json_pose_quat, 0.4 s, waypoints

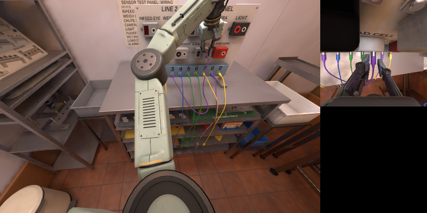R 875 -126 1111, 33 -18 -93, 22 -94 26, 21. Base. Head 10 45. Camera 236 14 1313, 70 12 -71, 17 -99 0
{"arm": {"position": [0.875, -0.126, 1.111], "rotation": [0.113, 0.973, 0.132, 0.152], "gripper": 0.021}, "base": [0.000, 0.000, 0.000], "head": [0.173, 0.785]}

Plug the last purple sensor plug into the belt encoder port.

{"arm": {"position": [0.870, -0.126, 1.116], "gripper": 0.028}, "head": [0.172, 0.784]}
